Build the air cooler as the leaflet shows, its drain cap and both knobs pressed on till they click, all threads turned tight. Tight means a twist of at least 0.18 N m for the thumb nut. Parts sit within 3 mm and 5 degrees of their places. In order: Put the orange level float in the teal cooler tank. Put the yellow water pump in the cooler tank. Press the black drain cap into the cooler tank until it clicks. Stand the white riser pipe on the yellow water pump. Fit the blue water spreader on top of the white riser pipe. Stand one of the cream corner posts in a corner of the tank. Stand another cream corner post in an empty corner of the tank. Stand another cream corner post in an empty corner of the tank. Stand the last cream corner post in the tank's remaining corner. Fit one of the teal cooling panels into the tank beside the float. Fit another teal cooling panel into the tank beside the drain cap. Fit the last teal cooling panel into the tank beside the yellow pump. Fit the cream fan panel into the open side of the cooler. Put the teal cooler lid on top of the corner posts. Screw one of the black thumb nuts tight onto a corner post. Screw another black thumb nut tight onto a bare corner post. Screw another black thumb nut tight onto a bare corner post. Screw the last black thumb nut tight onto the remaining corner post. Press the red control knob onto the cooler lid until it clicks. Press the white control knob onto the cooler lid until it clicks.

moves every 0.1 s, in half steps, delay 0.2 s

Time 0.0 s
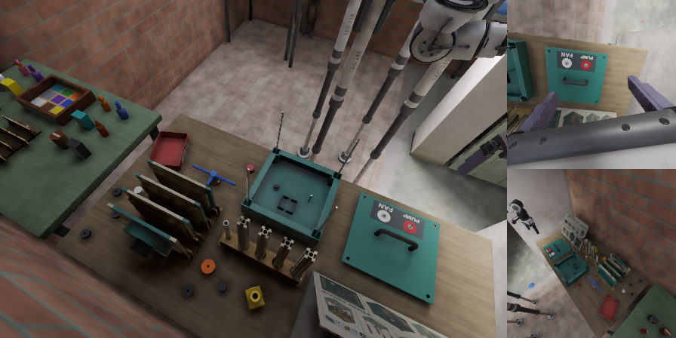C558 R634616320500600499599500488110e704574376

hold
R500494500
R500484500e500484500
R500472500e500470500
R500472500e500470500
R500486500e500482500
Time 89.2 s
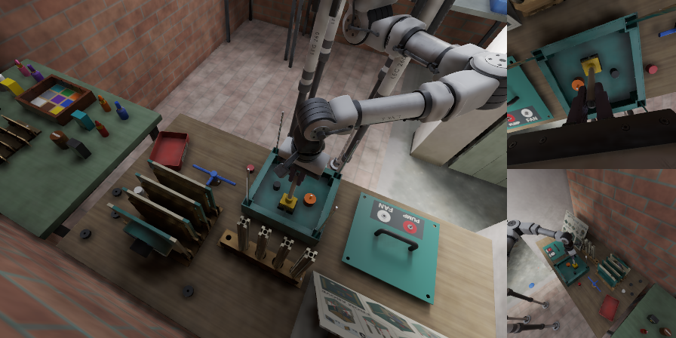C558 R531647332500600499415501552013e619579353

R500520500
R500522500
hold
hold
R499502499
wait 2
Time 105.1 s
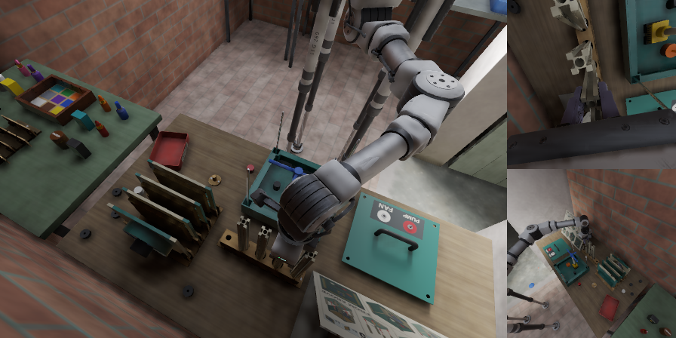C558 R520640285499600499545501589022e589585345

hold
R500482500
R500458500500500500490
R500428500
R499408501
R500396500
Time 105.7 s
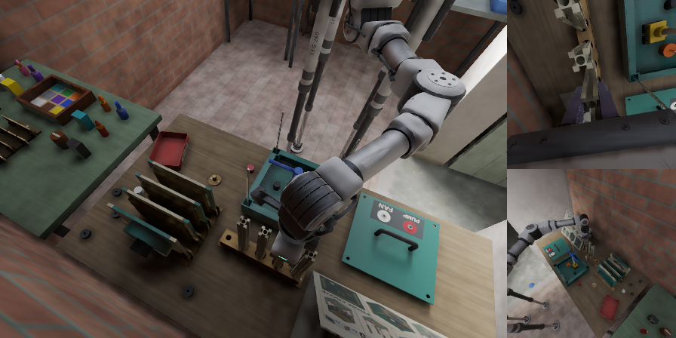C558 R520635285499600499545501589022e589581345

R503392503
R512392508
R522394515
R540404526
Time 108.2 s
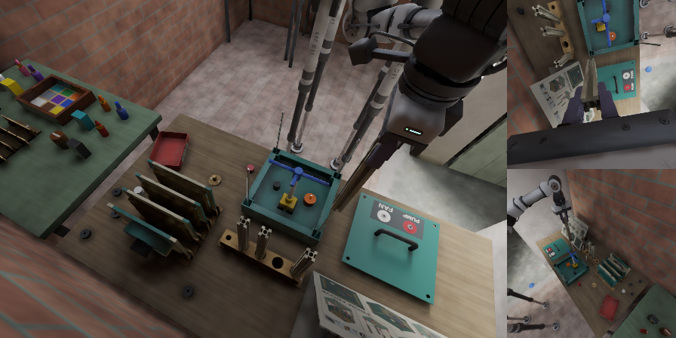C558 R548580305499600499545501589022e614555358

R500508500
R499508501
hold
hold
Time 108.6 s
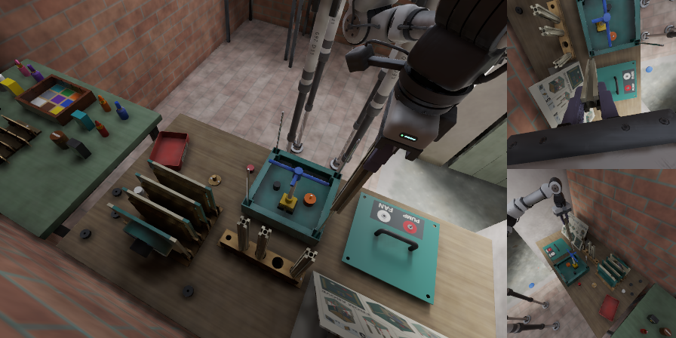C558 R548583305499600499545501589022e615556358

hold
R500518500
R500540500
R500566500
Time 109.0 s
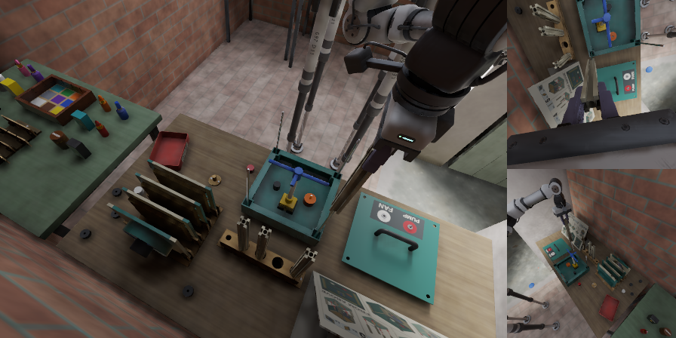C558 R548584305499600499545501589022e615557358

R500584500
R500600500
R500604500
R500604500e520560492
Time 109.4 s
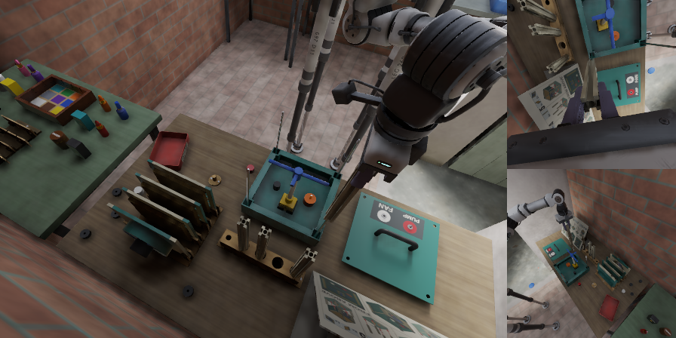C558 R548601305499600499545501589022e619565356

R500600500
R500588500
R500570500
R500556500
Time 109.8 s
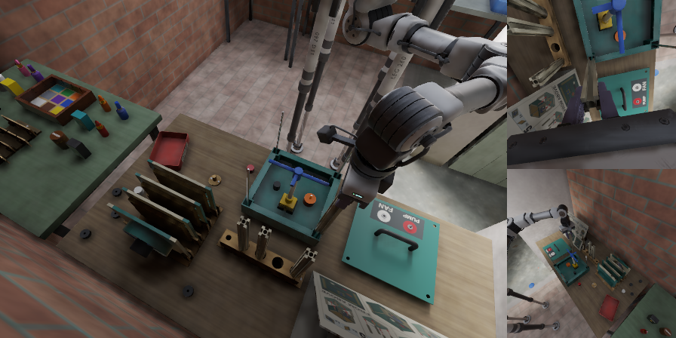C558 R548622304500600499545501589022e623576355

R500548500
R500550500
R500554500
R500544500
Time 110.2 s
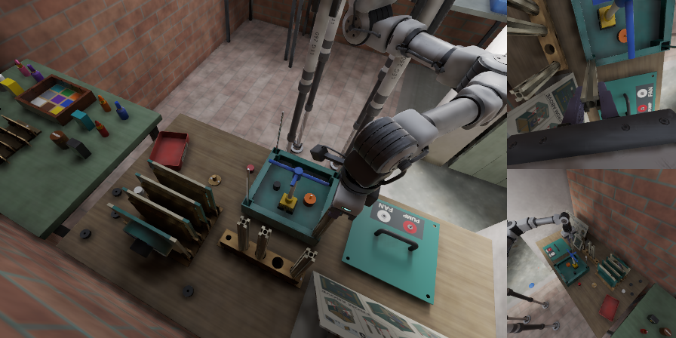C558 R548633304499600499545501589022e624582355

R500530500500500500512
R500514500
hold
hold
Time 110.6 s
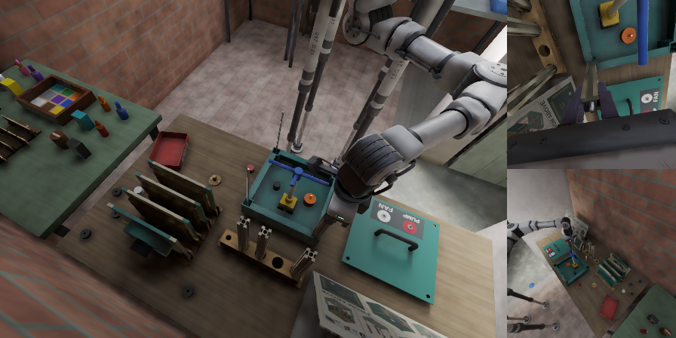C558 R548640304499600499545501589029e624585354

hold
hold
hold
hold
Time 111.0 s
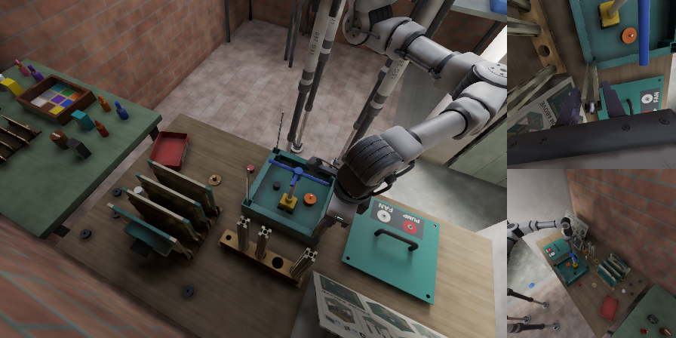C558 R548640304499600499545501589034e624585354

hold
hold
hold
hold
hold
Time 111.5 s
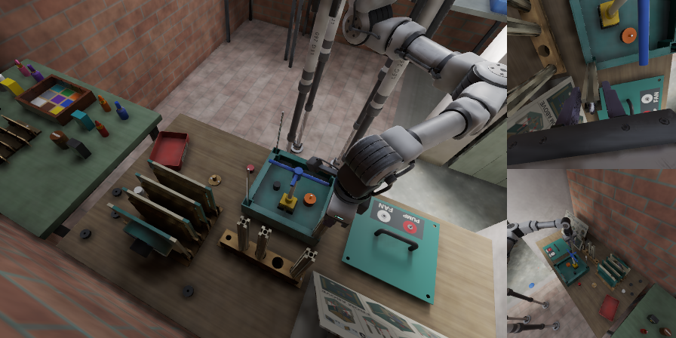C558 R548640304499600499545501589034e624585354

R500482500
R500460500
R500438500
R499430499500500500503
R492440488
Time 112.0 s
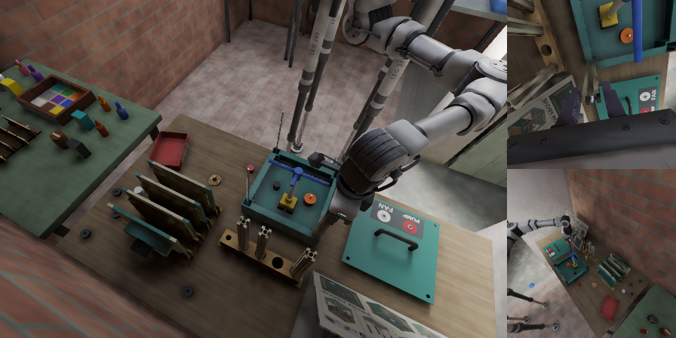C558 R548631304499600499545501589034e624582355

R483460475
R468478453
R453486434
R445490423
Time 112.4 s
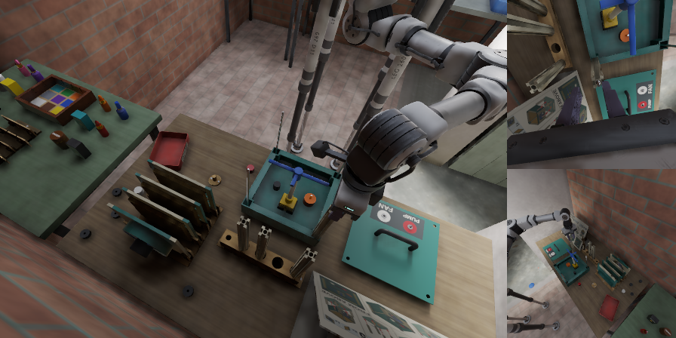C558 R545623299499600499545501589037e618577353

R443492420
R452504433
R464516449
R479528468
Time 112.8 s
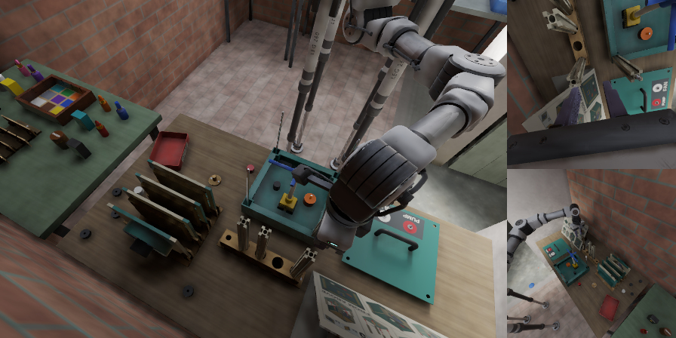C558 R533622283499600500545500589037e598577347

R491534484
R499524496
R499508499
hold
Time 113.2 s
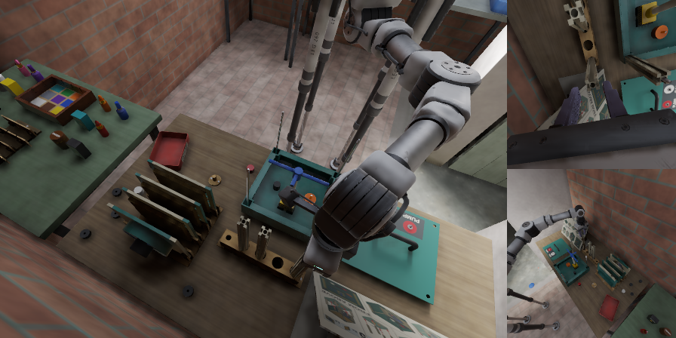C558 R531627279499600499545501589037e593579346

hold
R501514501
R503528503
R503542503
R501548501
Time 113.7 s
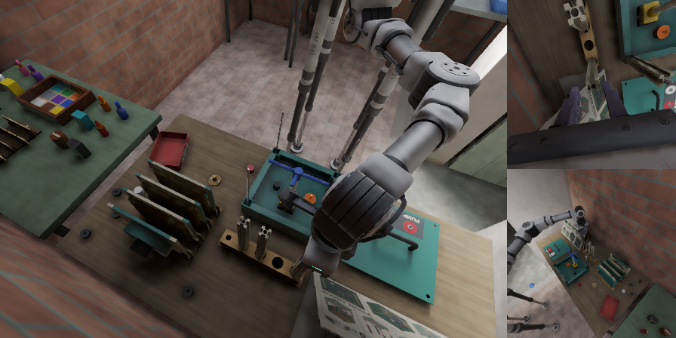C558 R531630280499600499545501589037e594581346

R500544500
R500534500
R500520500
R501508499500502500478
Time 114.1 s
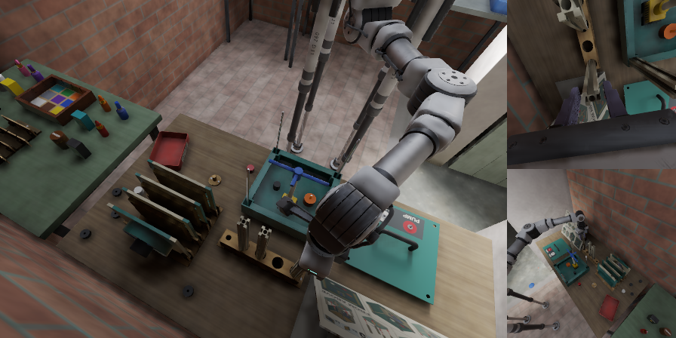C558 R531638280499600499545501589037e594585345

hold
R500500500500500500500
hold
hold
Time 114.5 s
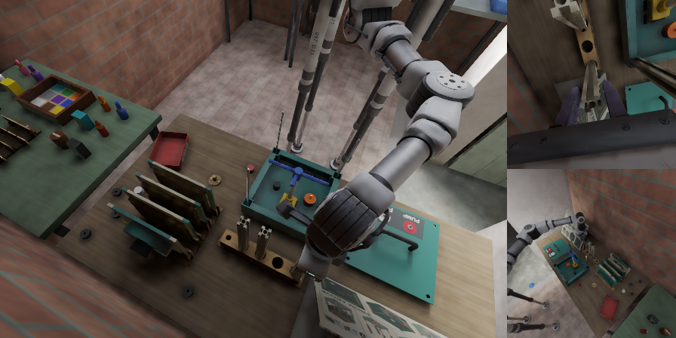C558 R531640280499600499546501589024e595586345

hold
hold
R500480500500500500490
R500458500
R500428500
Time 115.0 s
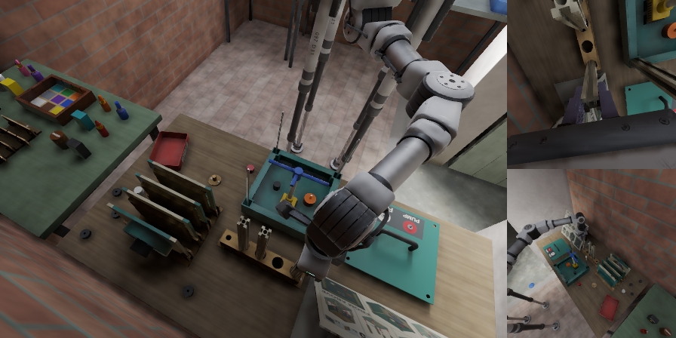C558 R531639280500600499545501589022e594585345

R500406500
R500392500
R500388500
R500388500
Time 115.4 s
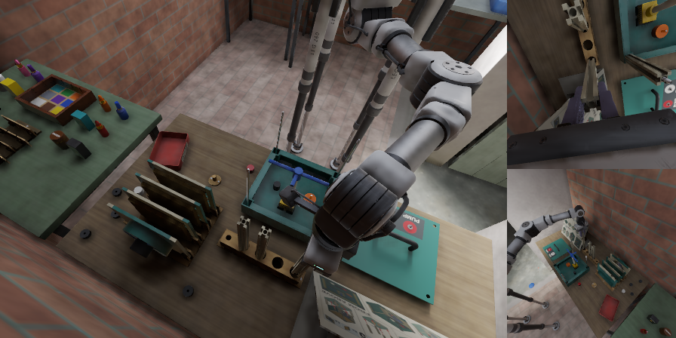C558 R531621280499600499545501589022e592576346

R500386503
R507388513
R514394525
R525404542
